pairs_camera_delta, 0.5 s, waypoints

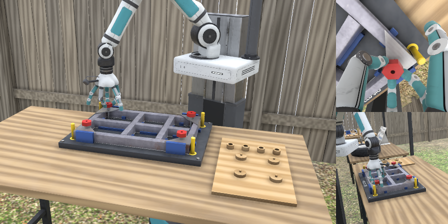R -283 -40 1566, -2 94 35, 40 -32 86, 32, tips 0 -24 145, 89 -29 145, 15 20 145, -14 19 145, -89 -29 145. Base. Camera 597, 2 -94 -35

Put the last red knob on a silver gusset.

position x=-1 y=+0 z=+0 rotation rx=-0.8 ry=+41.2 rz=+15.3 grip=-15 thumb thumb_x=+1 thumb_y=+29 thumb_z=-19 index index_x=+0 index_y=+0 index_z=-1 middle middle_x=-17 middle_y=-24 middle_z=-18 ring ring_x=+13 ring_y=-20 ring_z=-14 little little_x=+0 little_y=+0 little_z=+0 | base forward=+0 left=+0 turn_left=+0.0
